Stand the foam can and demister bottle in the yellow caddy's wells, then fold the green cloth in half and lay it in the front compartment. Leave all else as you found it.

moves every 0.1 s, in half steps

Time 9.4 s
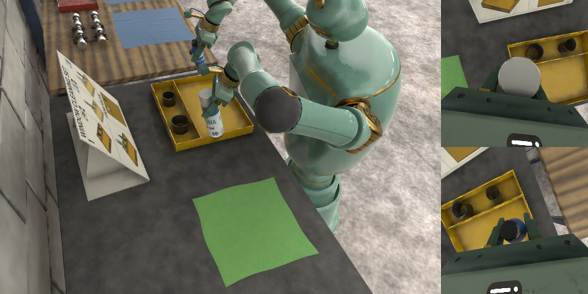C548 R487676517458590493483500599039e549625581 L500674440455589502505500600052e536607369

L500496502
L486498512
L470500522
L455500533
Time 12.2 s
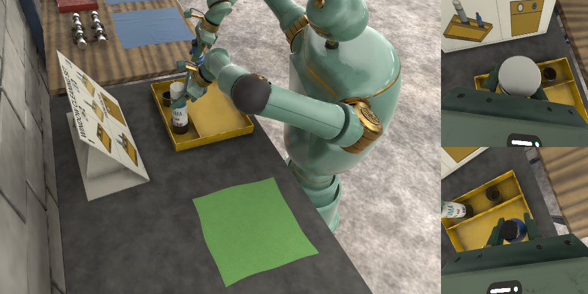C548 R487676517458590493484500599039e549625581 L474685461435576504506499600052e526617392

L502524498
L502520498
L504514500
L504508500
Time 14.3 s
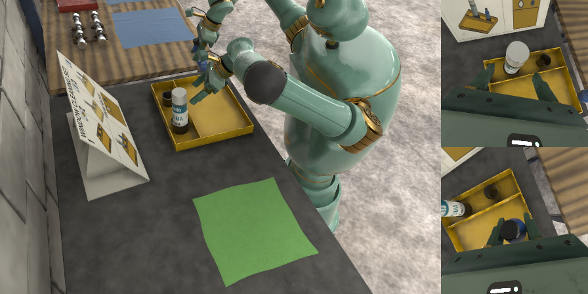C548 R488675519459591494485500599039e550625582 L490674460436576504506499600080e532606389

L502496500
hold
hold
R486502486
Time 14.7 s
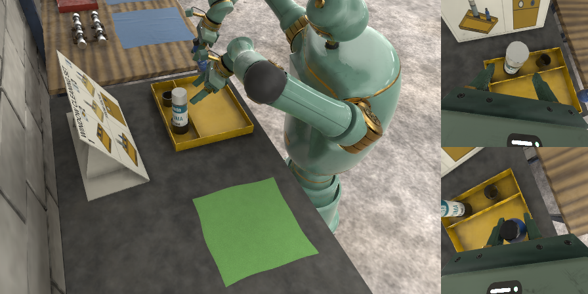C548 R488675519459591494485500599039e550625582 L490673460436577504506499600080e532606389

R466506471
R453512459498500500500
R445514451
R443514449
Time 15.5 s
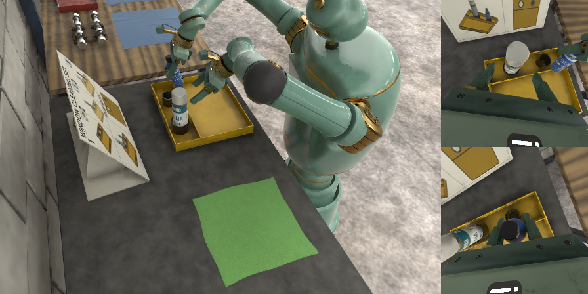C548 R465682499459591493484501599039e528621562 L490674460436577504506499600080e532606389

R457510463
R470516478
R484522492
R490522498
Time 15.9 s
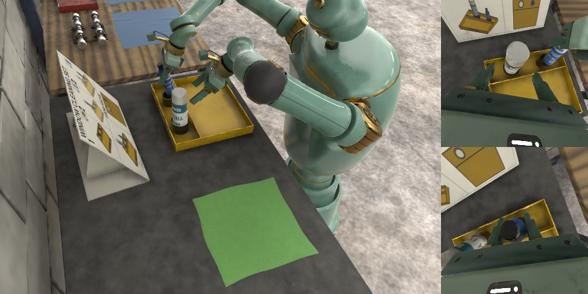C548 R457686494458591492484501599039e522623555 L490674460436577504506499600080e532606389

R490518498
R488512498
R488508498
R492508498500500502500
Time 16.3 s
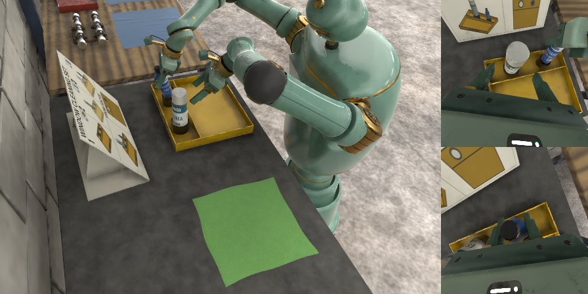C548 R454690493458591492484501599039e521625553 L490674460436577504506499600080e532606389

R498508500498500508500
R508504502498500518500
R516502504496500530500
R522500504494500530500
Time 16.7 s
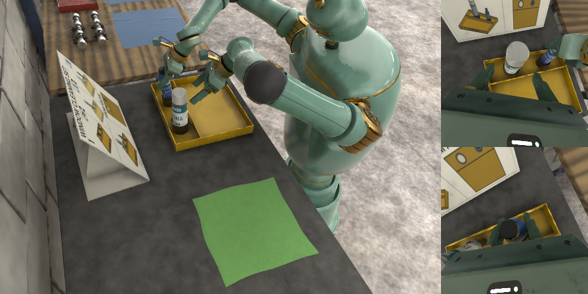C548 R456691494444582490484501599039e523627558 L490674460436577504506499600080e532606389

R522498502494500526500
R514498500498500516500
hold
hold
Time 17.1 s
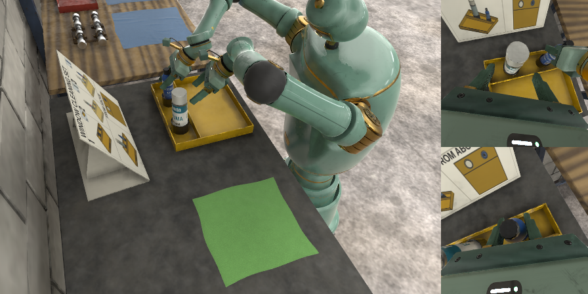C548 R458691494436576489484501599039e525629562 L490674460436577504506499600080e532606389

R504512500
R504524500
R504526498
R502520498
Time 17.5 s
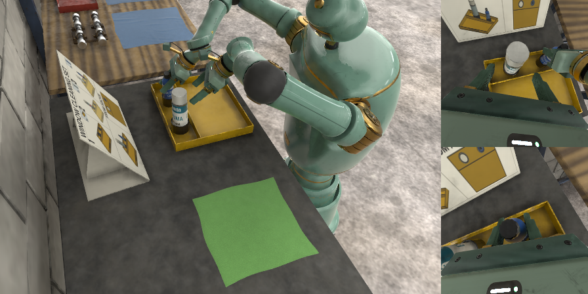C548 R458696494436576489484501599039e524631561 L490674460436577504506499600080e532606389

R504514500
R504508500
hold
hold
hold
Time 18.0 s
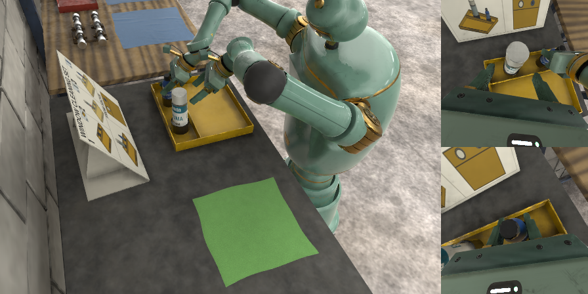C548 R458698494436576489484501599039e524632561 L490674460436577504506499600080e532606389

R504500498498500498530
hold
R502498500
hold
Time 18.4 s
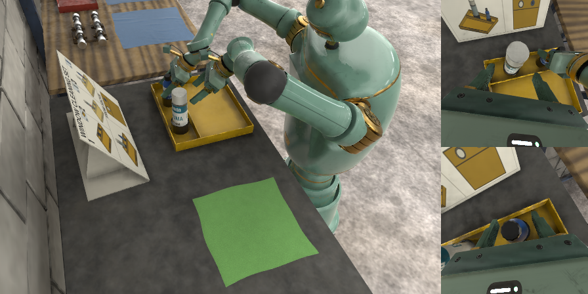C548 R459698494437577488484502599069e524632561 L490673460436577504506499600080e532606389

L502502496502496500500
L506504488504488498500
L512506478506480494497
L516508472508474490500
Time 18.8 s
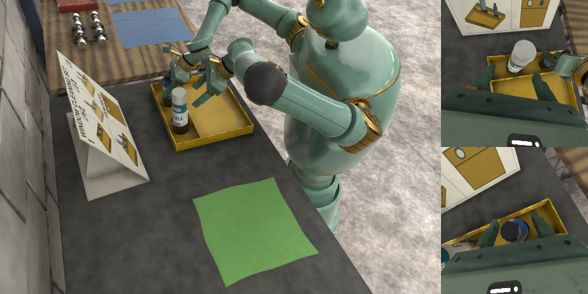C548 R459698494437577488484502599069e524632561 L492675456438578500494495600077e532606388

R510490502 L519510466510470488496
R528472504 L519510466512468488500e496512480
R548452507 L521510466512466490500e494516480
R566438511 L521510466510466490500e496512480
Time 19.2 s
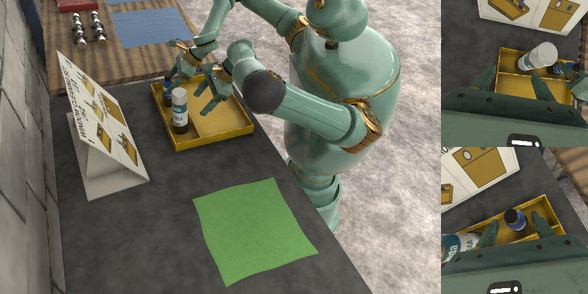C548 R466690495437577488484502599069e527629565 L496677449446584493469488594075e531608384

R570442507500506498500 L521510466510468488495e500506478
R564462499498514494500 L521510466512468488500e500510474
R552482491494524490497 L519512464512466488500
R540496489492530486500 L519512466510466488500
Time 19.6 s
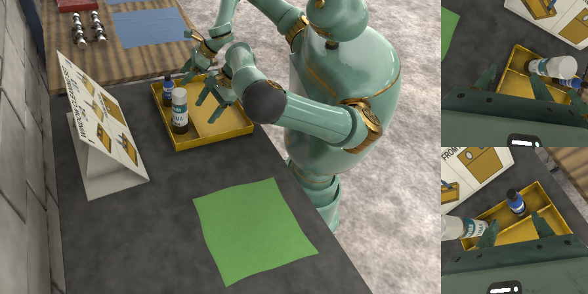C548 R479683495440579494497506600069e531623566 L500680441456589488445484582070e531611379

R536504487490534486500 L521510466510468488495
R538506485490534486500 L520510468512468490500
R538510483492534486500 L520510468512466490500
R536510481490534486500 L520510468510466488500
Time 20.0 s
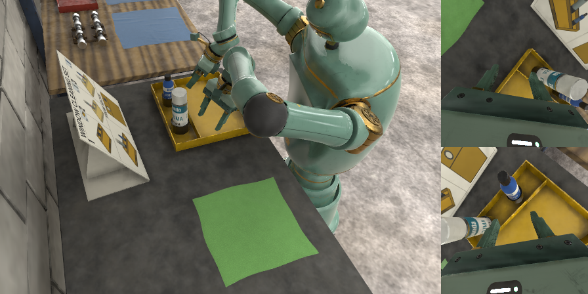C548 R487685491448585503524512596066e526621560 L504682434467593486425483563065e531614372

R536510481490532486495 L520510468510468488496
R538510483490532486500 L520510468512468488500
R538510483490534486500 L520510468512468488497
R538510481490534486500 L518510468510468490500
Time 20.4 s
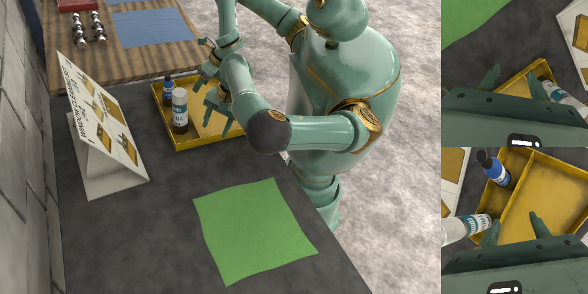C548 R495687487458591508550516585061e522622554 L509684427479597488410486541058e533618364

R538510481490534486497 L520510468510466488500
R538510481490532486500 L520510470512466488500
R538510481490532486500 L518508470512468490495
R538510481490534486500 L520508470512468488500
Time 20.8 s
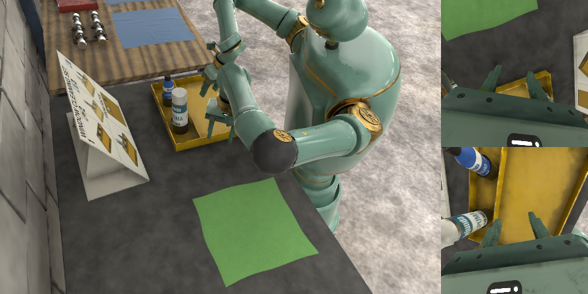C548 R504690482471595509571515568058e519624549 L513687420490599493402491516053e536623355

R538510481490534486497 L520510470510468488500
R538510479490532486500 L518510472510470490500
R538508479490532486500 L514506478508474492497
R538508479490534486500 L512504484506480492500
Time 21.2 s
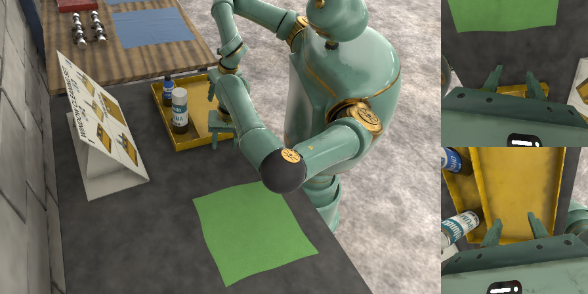C548 R512692478483598508588511547055e516629545 L516689414498600499400498494050e540628347

R538510481490534486497 L508502490504488496500
R538510481490532486500
R536508479490532486500
R534508479490532488500
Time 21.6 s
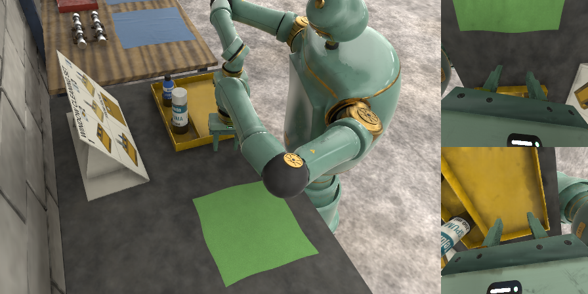C548 R519694474494600504597505525052e514635543 L517689413499600500401499490050e541630345

R530508482492526490500
R524504486494518492500
R514502492496512494500
hold
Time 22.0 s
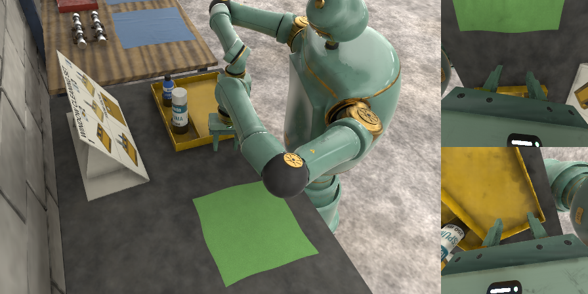C548 R524695470501600500600499510052e513640542 L517689413499600500400499490050e541630345

R502500500
hold
hold
B500503501
B499511507
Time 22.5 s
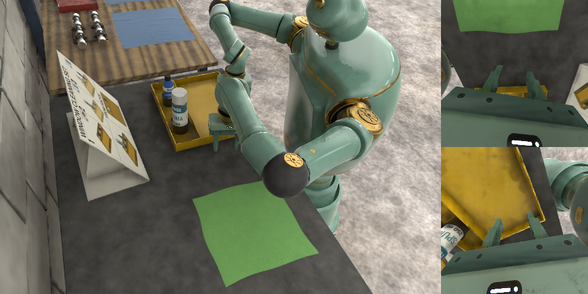C548 R524695469501600499600499510052e513640541 L517689413499600500401499490050e542630344

B499522516
B498533523
B497542529
B496548534
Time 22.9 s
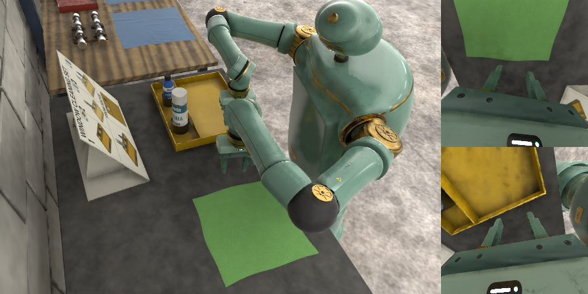C548 R527695446501600500598499517052e510640520 L524689389499600500402499482050e552630326

B496552537
B496554538
B495552537
B496548534
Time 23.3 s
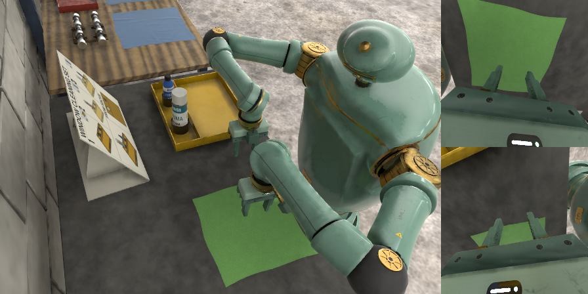C548 R533695416501600500596499527052e508640485 L536689359499600500404499472050e572630297

B497541529
B498532522
B499521514
B499509506
